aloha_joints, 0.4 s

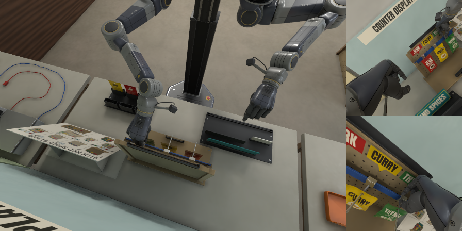R joints 16 83 -91 61 41 -57 65, 718 -77 216, 22 -1 -97, 97 -7 22, 4, tips 15 34 124, 16 60 127, 7 45 63, -10 42 56, -22 42 51. L joints 86 99 -98 115 62 -21 37, 515 293 296, 41 -10 -91, -88 23 -42, 9, tips 15 -30 124, 15 -64 126, 6 -44 74, -10 -40 66, -22 -39 60. Torso joints 593. Base. Camera 870 99 874, -42 -13 -90, -29 96 0
[1.507, 1.722, -1.709, 2.001, 1.078, -0.369, 0.647, 0.09, 0.015, -0.030, 0.124, 0.015, -0.064, 0.126, 0.006, -0.044, 0.074, -0.010, -0.040, 0.066, -0.022, -0.039, 0.060, 0.272, 1.454, -1.588, 1.065, 0.708, -0.999, 1.134, 0.04, 0.015, 0.034, 0.124, 0.016, 0.060, 0.127, 0.007, 0.045, 0.063, -0.010, 0.042, 0.056, -0.022, 0.042, 0.051, 0.593, 0.000, 0.000, 0.000]

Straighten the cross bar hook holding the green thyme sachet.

[1.506, 1.717, -1.709, 2.002, 1.071, -0.372, 0.649, 0.09, 0.016, -0.031, 0.124, 0.015, -0.064, 0.126, 0.006, -0.044, 0.075, -0.010, -0.041, 0.065, -0.021, -0.039, 0.060, 0.338, 1.489, -1.569, 1.170, 0.729, -1.055, 1.131, 0.06, 0.015, 0.034, 0.124, 0.015, 0.063, 0.126, 0.007, 0.044, 0.066, -0.010, 0.042, 0.058, -0.021, 0.041, 0.053, 0.594, 0.000, 0.000, 0.000]
